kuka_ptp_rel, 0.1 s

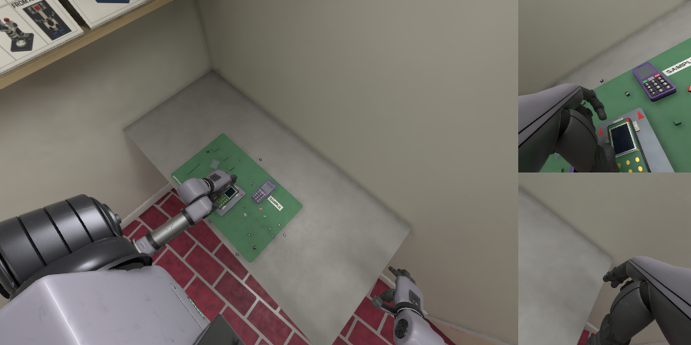R joints -9 36 105 -151 56 -170, 429 -319 131, 0 0 -100, 100 0 0, 96, tips 15 -12 123, 26 105 124, 5 106 125, -16 106 122, -40 102 103. L joints -33 12 114 1 -43 21, 295 326 59, 3 -7 -100, -98 -18 -1, 24, tips 15 -20 109, 23 -73 110, 5 -44 74, -11 -40 66, -27 -37 59. Torso joints 621. Base. Head 45 68. Camera 201 40 889, 27 27 -92, 70 -71 0

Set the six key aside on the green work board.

R: PTP_REL {A1 0.05, A2 -0.04, A3 -0.02, A4 -0.01, A5 0.02, A6 -0.03}
L: PTP_REL {A1 -0.82, A2 -0.21, A3 -0.16, A4 -4.39, A5 -0.34, A6 7.03}
L: GRIP(10.0)
L: SET_thumb({thumb_x 0.0, thumb_y -3.5, thumb_z 0.0})
L: SET_index({index_x -0.2, index_y 3.6, index_z 0.0})
